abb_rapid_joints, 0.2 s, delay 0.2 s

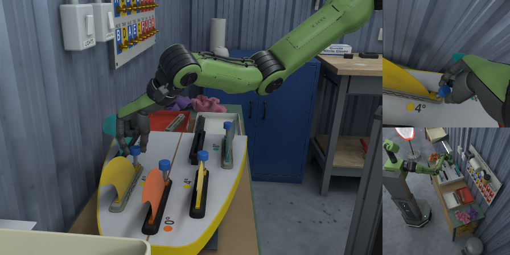R joints 29 38 73 -90 63, 534 -547 159, 0 0 -100, 20 -98 0, 2, tips 2 36 125, 28 61 126, 6 45 70, -10 41 62. Torso joints 778. Base. Camera 1045 -51 485, -77 -52 -36, -56 83 1
MoveAbsJ [29.2,38.0,73.0,-89.5,63.0], vmax, fine, tool0;
g_MoveTo 1.9;
Set_thumb [2.2,35.7,124.6];
Set_index [27.7,60.7,125.7];
Set_middle [6.5,44.5,70.0];
Set_ring [-10.0,40.8,62.2];
Set_torso [778.0];
Set_base [0.0,0.0,0.0];

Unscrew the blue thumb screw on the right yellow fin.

g_MoveTo 10.5;
Set_thumb [2.7,29.2,123.8];
Set_index [26.2,68.0,125.4];
Set_middle [6.5,44.5,70.1];
Set_ring [-9.9,40.8,62.3];
